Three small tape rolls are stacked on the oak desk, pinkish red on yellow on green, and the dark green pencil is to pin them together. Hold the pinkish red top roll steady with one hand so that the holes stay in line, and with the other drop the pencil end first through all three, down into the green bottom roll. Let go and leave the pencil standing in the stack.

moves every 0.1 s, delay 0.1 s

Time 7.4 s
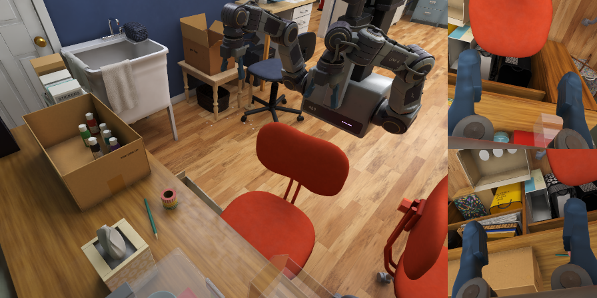C541 R507601465500600500570500428072e555578507 L572602422500600500570500428072e633576432

hold
R500498500 L500498500
R500491500e500492500 L500492500e500492500
R500483500e500483500 L500483500e500483500
R500474500e499476499 L500473500e499476500
R500469500e498475498 L500468500e498474499
R500469500e498474498 L500469500e499474499
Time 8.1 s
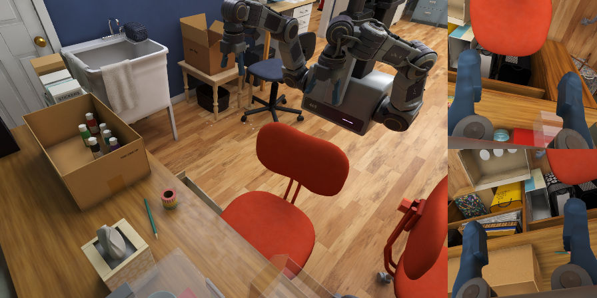C541 R507596465500600500570500428072e555574507 L572597422500600500570500428072e633572432

R500471500e499474499 L500471500e499473500
R500473500e499473500 L500473500e500473500
R500473500e500473500 L500473500e500473500
R500473500e500473500 L500473500e500473500
R500476500e501472501 L500476500e501472501
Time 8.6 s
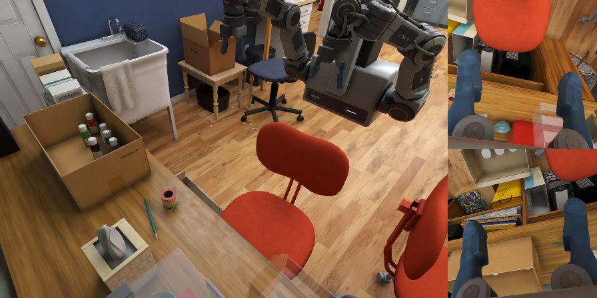C541 R507584465500600500570500428072e554563507 L572585422500600500570500428072e633561432

R500483500e503474502 L500483500e502475501
hold
hold
R500499500
hold
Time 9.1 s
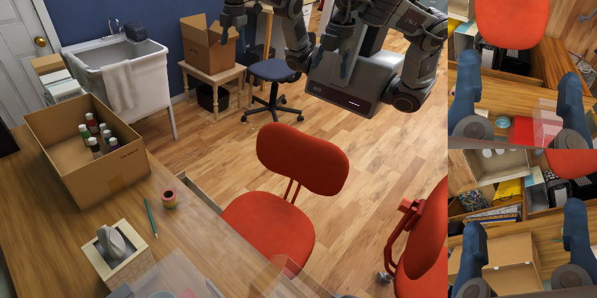C541 R507577465500600500570500428072e555554507 L572578422500600500570500428072e633553432

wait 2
B502500495
B506500486
B510500476
B514500467
B518500458
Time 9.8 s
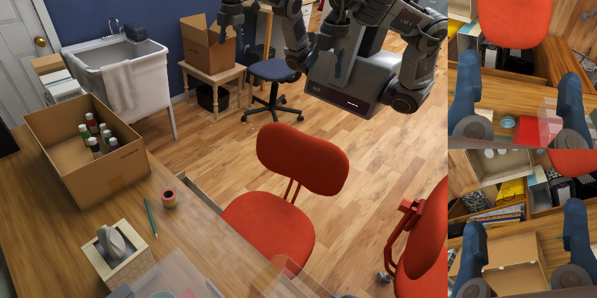C541 R504577468500600500567500426072e554555508 L567578422500600500567500426072e629553430

B521500449
B524500441
B527500435
B529500430
B531499426
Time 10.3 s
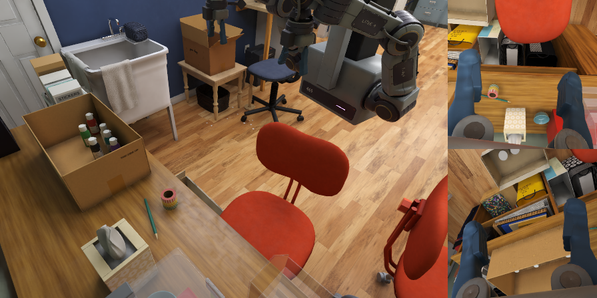C541 R492577485500600500551500414072e549554515 L545578428500600500551500414072e607553423

B532499423
B533499421
B533499420
B533499421
B532499423
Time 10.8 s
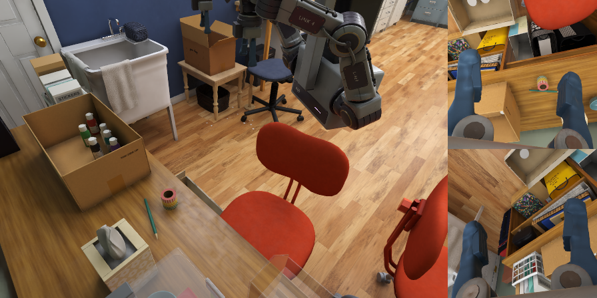C541 R480577513500600500523500403072e544554525 L514578443500600500523500403072e572553421

B531500426
B529500430
B527499435
B524499442
B521500450
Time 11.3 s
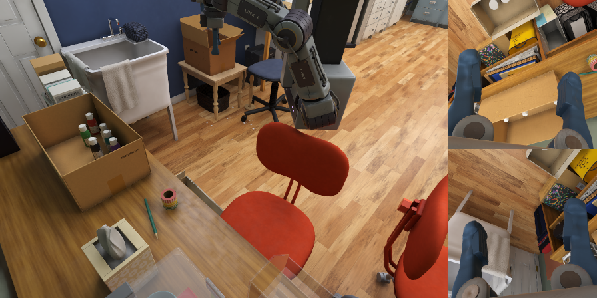C541 R478577542500600500496500400072e542554536 L491578465500600500496500400072e541553428

B517501458
B514500467
B510500476
B506500486
hold
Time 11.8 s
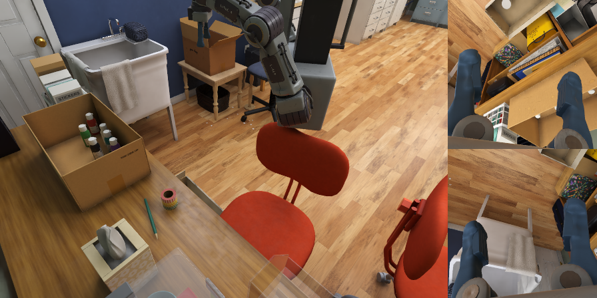C541 R480577558500600500481500402072e542555542 L482578480500600500481500402072e525553436

hold
L497501489500502500500 B500500500
L494501477499504499500
L489503462499507499500
L486506452499509498500
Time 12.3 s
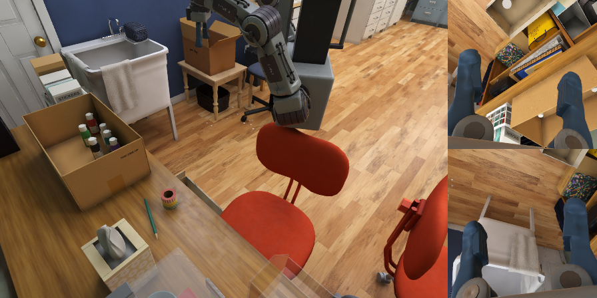C541 R480577559500600500480500402072e542555543 L480578478500600500479500402072e525552434

L484511443499511498500
L482515437498512498493e497501472
L482520435498512498500e494503474
L482523434498512498487e493504477
L482526435498512498500e494503485
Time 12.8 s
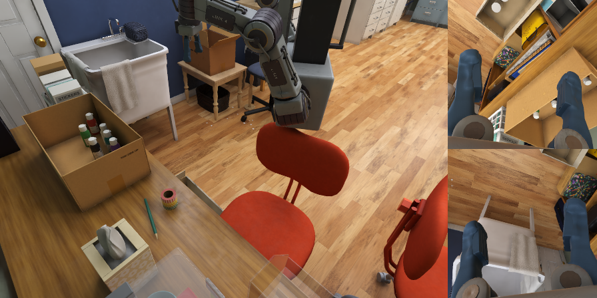C541 R480577559500600500480500402072e542555543 L474583455502600498464499407069e524552424

L482528436498511498491e495503494
L482531437498511498500e494503503
L483533437498511498491e490505510
L483534438497511499500e485508515
L483534439497511499491e481511517
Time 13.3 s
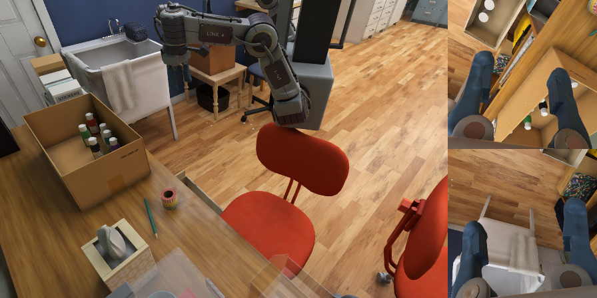C541 R480577559500600500480500402072e542554543 L467595429505600496450499414048e521553421

L483536441497511499500e479513515
L483537442497512499491e477515511
L483539442497512500500e477517505
L483541442497512500500e476519498
L483543443497512500500e474523491
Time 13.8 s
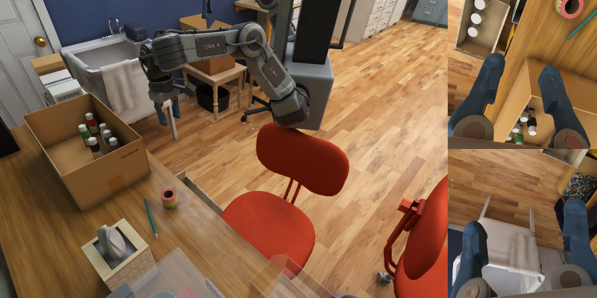C541 R480577559500600500480500402072e542555543 L461611405507600494436500423033e513559424

L484545444497512499500
L484546446497512499500
L485548447497513499500
L485550449497513499500
L486552451497514499500
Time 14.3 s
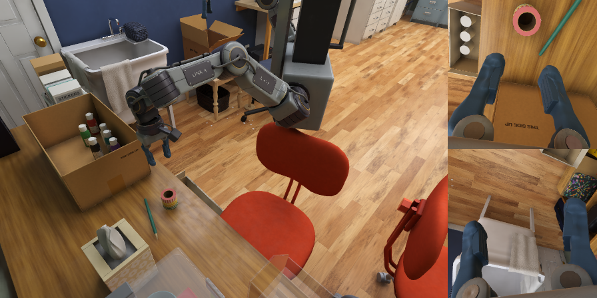C541 R480577559500600500480500402072e542555543 L455629382508599490424500435033e502570416

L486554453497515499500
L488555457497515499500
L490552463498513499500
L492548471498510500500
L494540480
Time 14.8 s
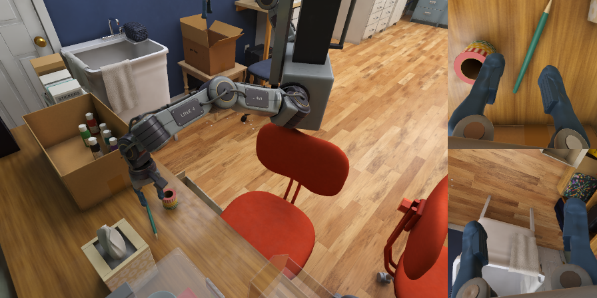C541 R480577559500600500480500402072e542555543 L450651364509599486413501451033e496588402

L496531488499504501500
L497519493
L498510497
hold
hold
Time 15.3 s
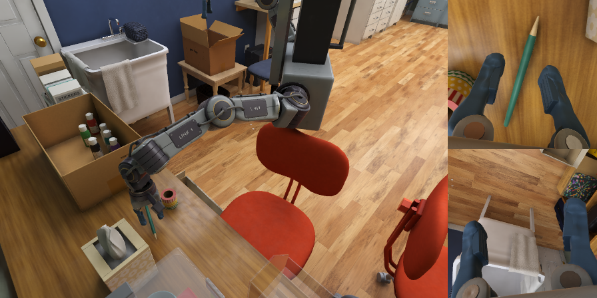C541 R480577559500600500480500402072e542555543 L449662358508599485410501456033e495597398

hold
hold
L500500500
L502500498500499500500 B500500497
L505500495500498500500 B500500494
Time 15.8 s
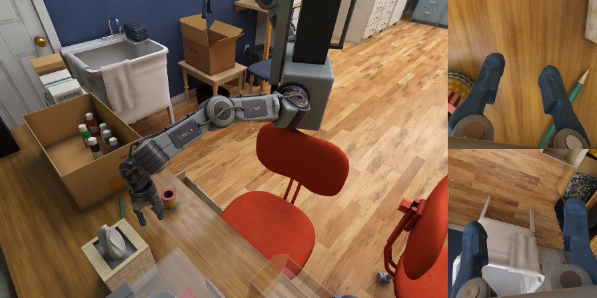C541 R480577559500600500480500402072e542555543 L449663358508599485410500456033e495597398

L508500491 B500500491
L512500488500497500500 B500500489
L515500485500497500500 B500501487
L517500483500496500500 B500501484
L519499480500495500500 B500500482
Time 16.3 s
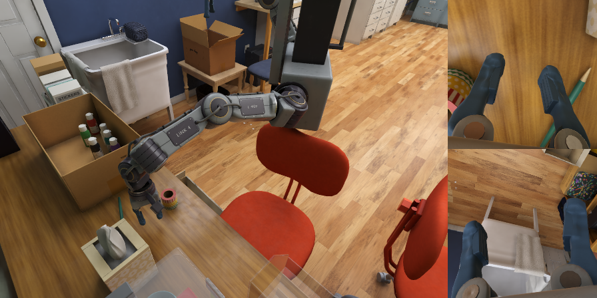C541 R483577562500600500477500403072e544555544 L448663359507599485410500456033e492596400

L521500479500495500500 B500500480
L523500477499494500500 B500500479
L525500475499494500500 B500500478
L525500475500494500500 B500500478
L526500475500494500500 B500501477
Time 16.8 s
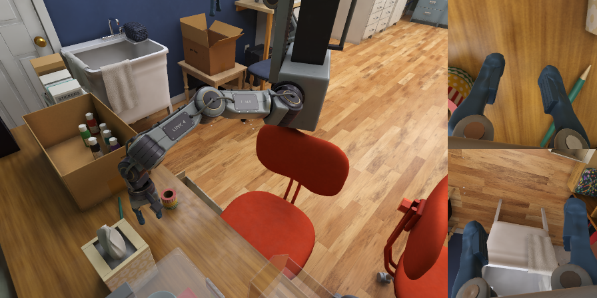C541 R489577568500600500470500405072e549555546 L447663359507599484410500457033e488594404

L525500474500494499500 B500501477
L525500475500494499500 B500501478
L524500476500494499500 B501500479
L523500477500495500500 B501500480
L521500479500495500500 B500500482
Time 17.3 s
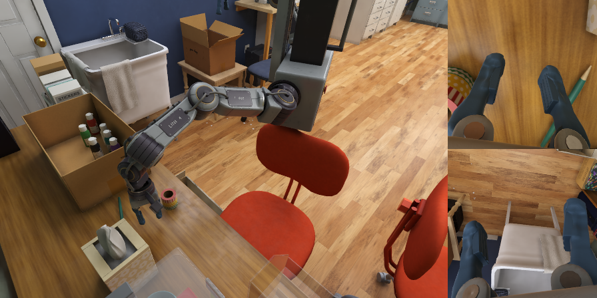C541 R497577575500600500461500408072e555555547 L447663359508599485410500457033e483593408

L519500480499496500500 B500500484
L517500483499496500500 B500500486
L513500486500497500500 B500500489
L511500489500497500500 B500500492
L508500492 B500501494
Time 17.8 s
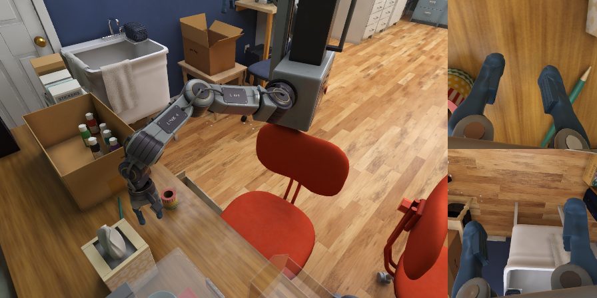C541 R503577579500600500456500410072e559555548 L448663359507598484410500457033e480592410

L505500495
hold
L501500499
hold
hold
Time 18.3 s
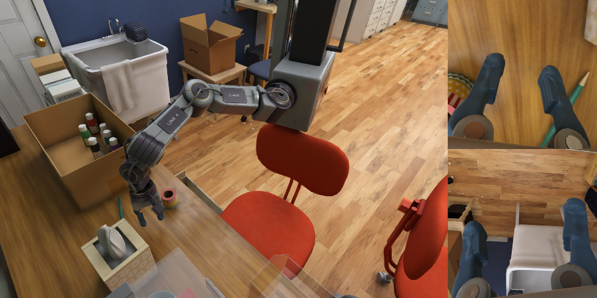C541 R504577580500600500455500411072e560555548 L449663358507598484410500456033e480592410

L490502501500499500500
L479504502500497500500
L469506503500496500500
L464506503500495500500
L466505502499495500500
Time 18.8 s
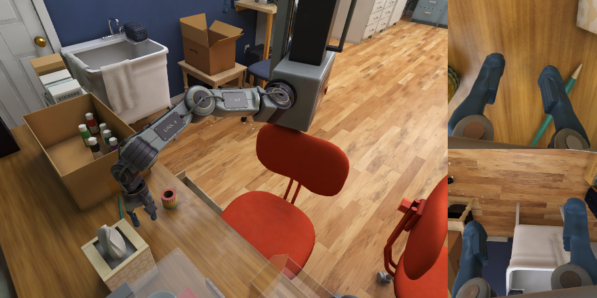C541 R504577580500600500455500411072e560555548 L442664359509598485411501453033e481595405

L472502501500495501500
L482500500
hold
hold
L498500500
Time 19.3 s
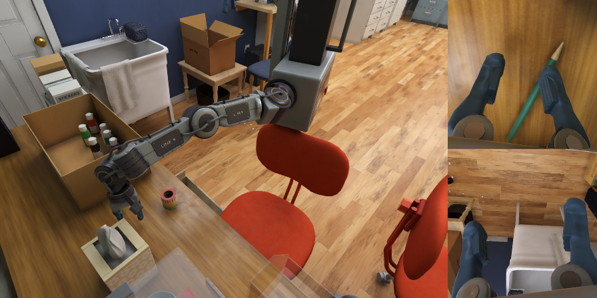C541 R504577580500600500455500411072e560555548 L434665359509598485414501449033e484603397

hold
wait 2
L497501501500501500503
L492502504500502500500
L486505506500504500500
L481509508499506500500
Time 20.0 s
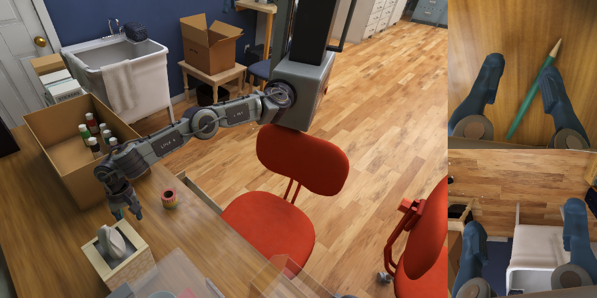C541 R504577580500600500455500411072e560555548 L432665359509598485413500450035e484604397

L482512507500507500500
L486514506500508500500
L491513503500507501500
L495510501
L498507500
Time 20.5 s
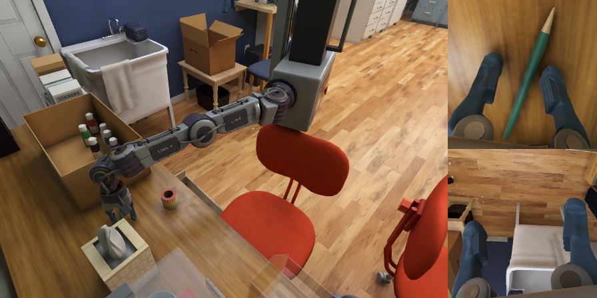C541 R504577580500600500455500411072e560555548 L426670362508598484409501458036e482612399

L499506500
L500505500
L500504500
L500503500500500500490
L500503500500500500490
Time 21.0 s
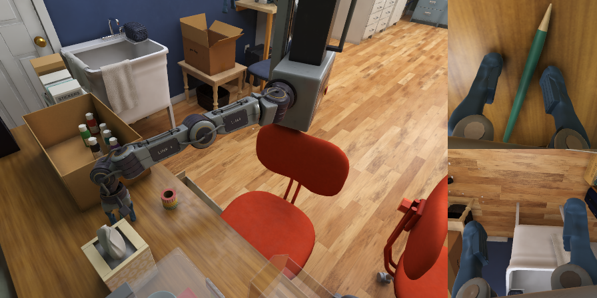C541 R504577579500600500455500411072e560555548 L426671362507598484408500460036e482612399

L500503500500500500490
hold
L501503501500500500490
L501503501500500500490
L501503500500500500490
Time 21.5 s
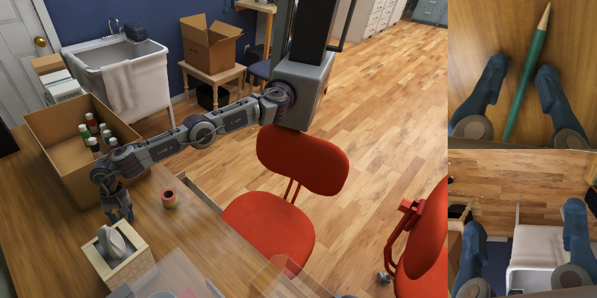C541 R504577579500600500455500411072e560555548 L425671362507598484408500460024e482613399

L501503500500500500481
hold
hold
hold
L500503500
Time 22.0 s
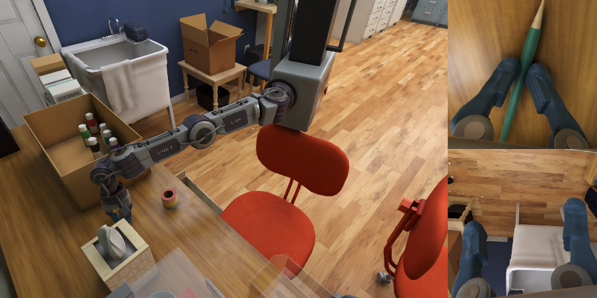C541 R504577580500600500455500411072e560555548 L425671362507599484408500460008e482613399

hold
hold
hold
hold
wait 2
Re502500504
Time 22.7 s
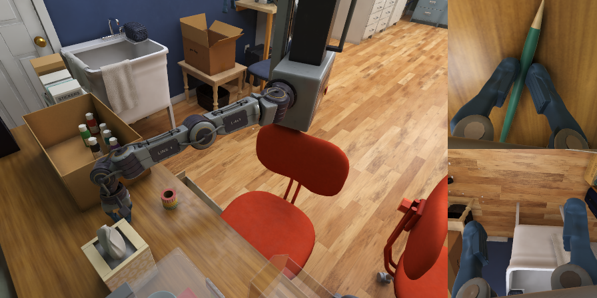C541 R504577580500600500455500411072e560555548 L425671362507599484408500460007e482613399

R499500499499501500500 L501500501
R494502494495506500500 L503492504
R488504489492510500500 L504483506498501501500
R482507484488514501500 L505477506495504503500
R480509482487516501500 L507476506493508505500
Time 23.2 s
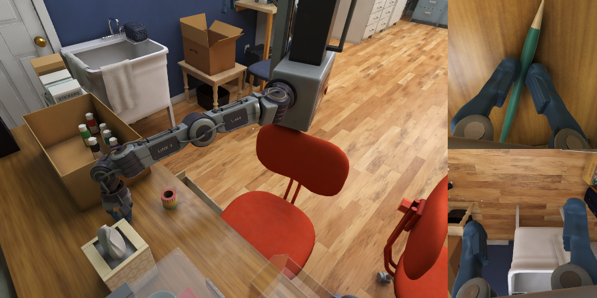C541 R502578578500600496451497413072e559556550 L426669363506598483408499461007e482610399

R480511482486517501500 L511477507492510506500
R480512482487517501500 L512475507492510507500e482475558
R479514481487517501500 L512471507490511508500e482483573
R478515480486517501493 L509468507488512511500
R478518479486517501500 L508468506486513512500
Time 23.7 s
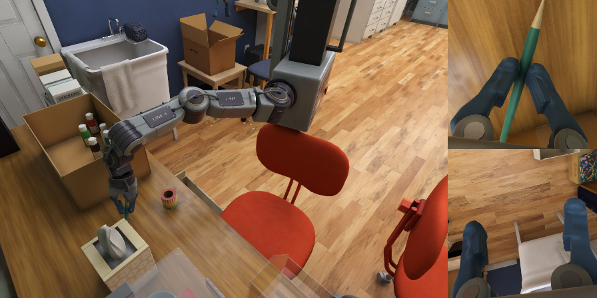C541 R494582570496598478432481429072e554560553 L429661365495596471404487475007e477599415

R478519479485518501500 L507470506485514512500
R477521479485518501500 L508473505485515512500
R477522479485518501500 L509475505485515511500
R477523479486518502500 L509477504486515511500
R477524479486518502500 L509479504486515511500
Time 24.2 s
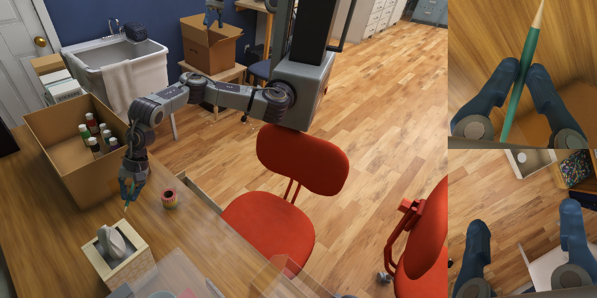C541 R485590561488591461417469453065e551563556 L432649368472586457405468498007e475600441

R477525479486518501500 L510480504486515511500
R477526479485518501500e503513524 L510481504485514511500
R477527479485518501500 L511482504485514511500
R476527480486519502500 L510483504486514511500e504512516
R476527480486519502500 L511484503486514511500e502511511
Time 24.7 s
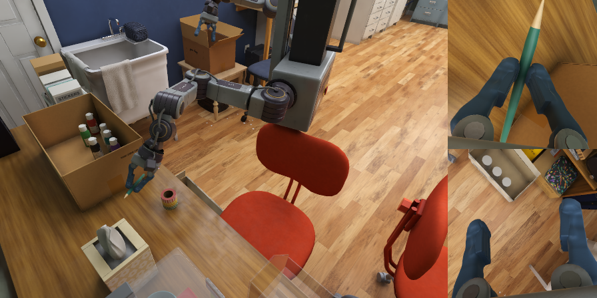C541 R475601553476582448409462483065e551568564 L436641369450570449414456525007e477604453

R477528480486519502500 L510485503486515511500e503508508
R477528481485518502500 L510486503486515511500
R478528481485518502500 L510487503486515511500
R478527483486518502500 L510489502487514511500
R481525484487516502500 L509490502488512510500
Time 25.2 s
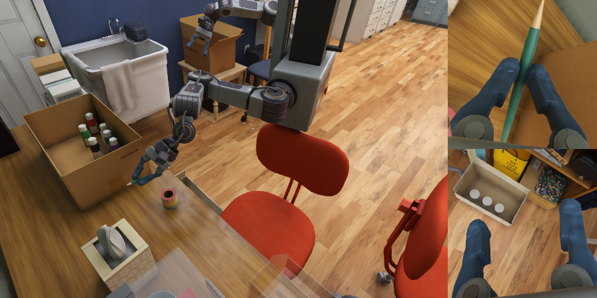C541 R466613544460570441409461515065e550579574 L441635371430551450429452551007e478606456

R486517489491512502500 L506493501492509507500
L503496501
hold
R499501499
hold
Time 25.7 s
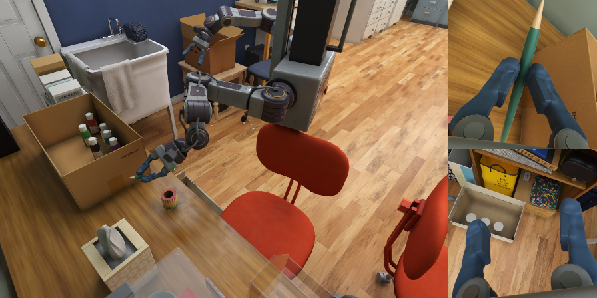C541 R461619540450562440413462533065e550587578 L443632372420538454440453564007e477606453

hold
L499500501
L498500503 B500500503
L495500506500501500500 B500500506
L493500510500502500500 B500500509
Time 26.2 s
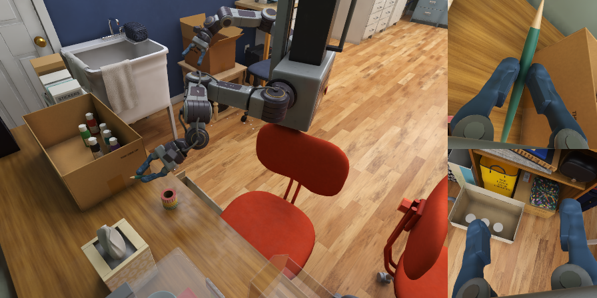C541 R460619539450562440413462533065e550587578 L443632371420538453440453564007e477606453

L490501513500503500500 B500500512
L487500517500504500500 B500500515
L484500520500504500500 B500500518
L483500523500505500500 B500500520
L481500524500505500500 B500500521
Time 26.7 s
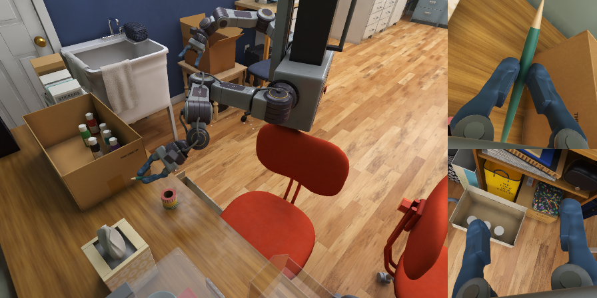C541 R457619533453562437412462528065e545587577 L444632370421539453439453564007e480607454

L480500526499506500500e511509521 B500500521
L479500527499506501500e510510523 B500500522
L479500527500506501500e509508521 B500500522
L480500526500506500500e510505518 B500500521
L481500525500505500500 B500500520
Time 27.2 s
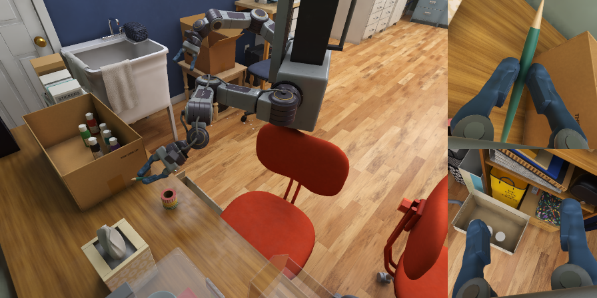C541 R453619523459562433410462520065e536587574 L444632370421538453439453564007e486610455

L482500524500505500500 B500500519
L483500522500505500500 B500500517
L485500519500504500500 B500500515
L488500516500504500500 B500500512
L490500513 B500500509
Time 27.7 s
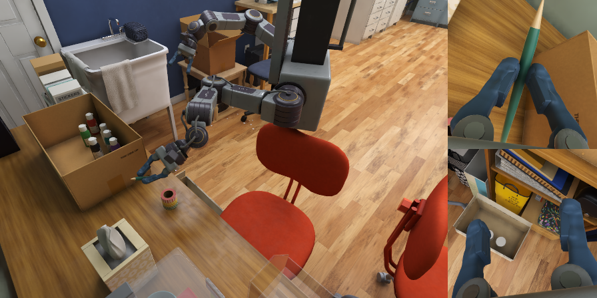C541 R450619515463562431409462515065e530587572 L444632370421538453439453564007e490611456

L494500509 B500500506
L496500505500501500500
hold
hold
hold
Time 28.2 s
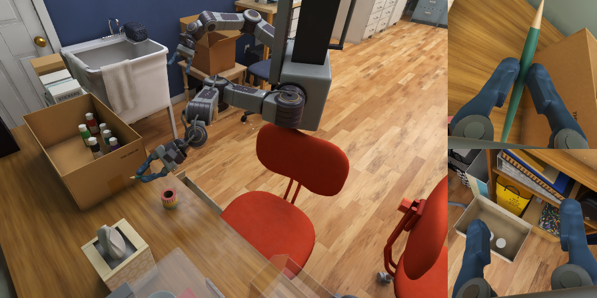C541 R450619513464562430408462513065e528587571 L443632372420538453440453564007e492611457

hold
Le501492500
Le502470500
Le504453498
Le507441493
Le510437487
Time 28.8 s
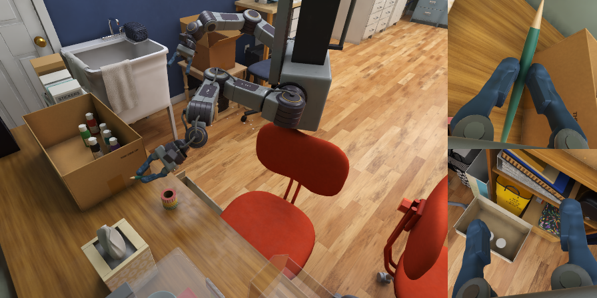C541 R450619513464562430408462513065e528587571 L443632371420538453440453564007e492604456

L500500501e513437481
Le516438475
Le518441468
Le521444461
Le523449454
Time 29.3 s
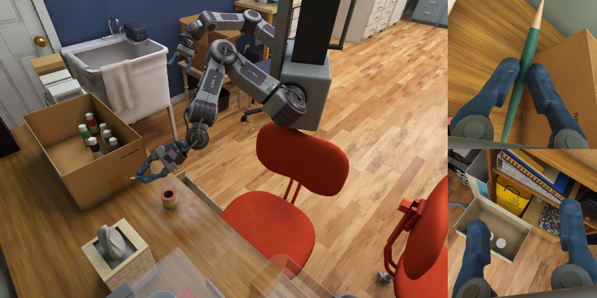C541 R450619513464562430408462513065e528587571 L443632371420538453440453564007e497579449

Le526454448
Le528461442
Le527469441
L499500502e520481457
hold
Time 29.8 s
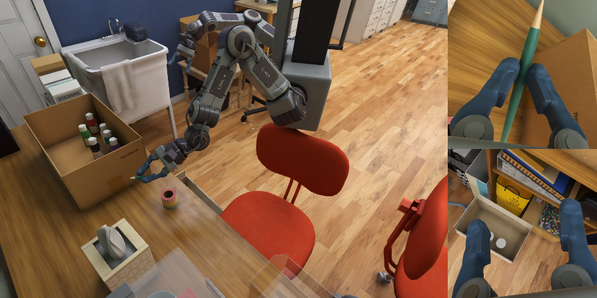C541 R450619513464562430408462513065e528587571 L443632371420538453440453564007e508561428

hold
hold
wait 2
L500500500
L499500502 B500500502
L497500503500501500500 B500500503
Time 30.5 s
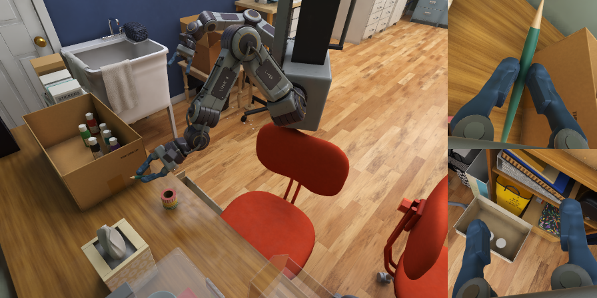C541 R450619513464562430408462513065e528587571 L443632372420538453440453564007e510559422

L496500505 B500500504
L495500506500502500500 B500500506
L494499508 B500500507
L493499509500502500500 B500500508
L492500511500502500500 B500500509
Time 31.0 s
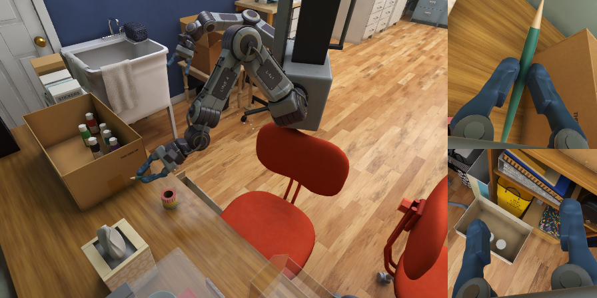C541 R449619511466562430408462512065e526587570 L443632371420538453440453564007e511559422

L490500512500503500500 B500500510
L489500514500503500500 B500500511
L488500515500504500500 B500500512
L488500516500504500500 B500500514
L487500518500504500500 B500500515
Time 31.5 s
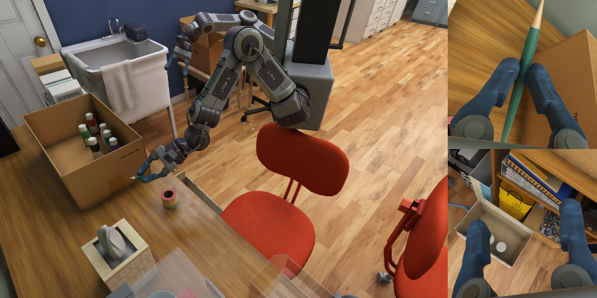C541 R448619506468562428408462508065e523587568 L443632371420538453439453564007e512560422

L485500519500504500500 B500500516
L484500520500504500500 B500500516
L483500521500505500500 B500500517
L483500522500505500500 B500500518
L482500524500505500500 B500500519
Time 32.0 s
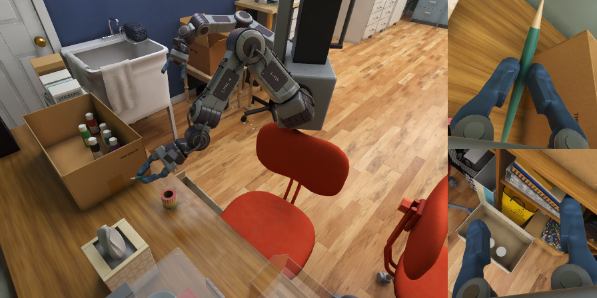C541 R446619499472562427407462503065e517587565 L444632371421538453439453564007e514561422

L482500525500505500500e497502507 B500500520
L481500526500506500500e497503507 B500500521
L480500526500506500500 B500500521
L479500527500506500500 B500500522
L478500529500506500500 B500500523
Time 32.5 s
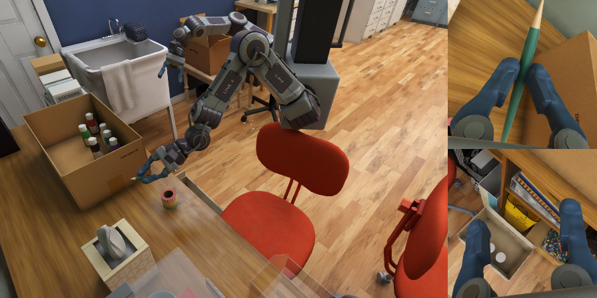C541 R445619489479562425408462495065e511587560 L444632370421538453439453564007e517562421

L479500529500507500500 B500500523
L478500529500507500500 B500500523
L478500530501507500500 B500500524
L477499530500507501500 B500500524
L477500531500507500500 B500500524
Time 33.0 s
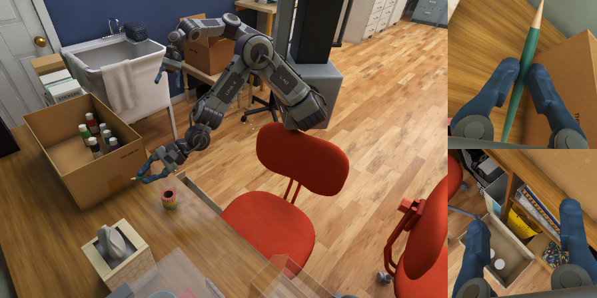C541 R444619477485562423408462487065e503587554 L444632370421538453439453564007e519564421

L477500531500506500500 B500500524
L477500531500507500500 B500500525
L477500531500507500500 B500500525
L476500531500507500500e496505508 B500500525
L476500531500507500500 B500500525
